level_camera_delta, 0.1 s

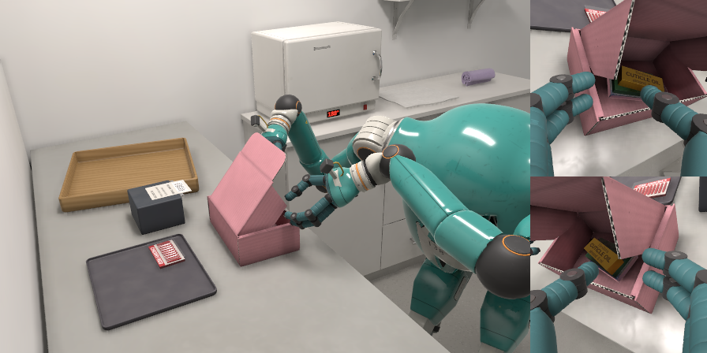R -48 489 1096, -39 45 -80, -73 39 57, 40, tips 0 -27 145, 12 29 146, -12 30 146. L 33 490 913, -87 46 17, -1 -36 93, 43, tips 0 29 146, 12 -29 146, -12 -32 146. Base. Camera 598, -2 42 91, 100 5 0

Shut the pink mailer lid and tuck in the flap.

R505478526503497494501t500498500i500499500m500499500 L531482509489509506503t500502500i500498500m500500500 B500500500
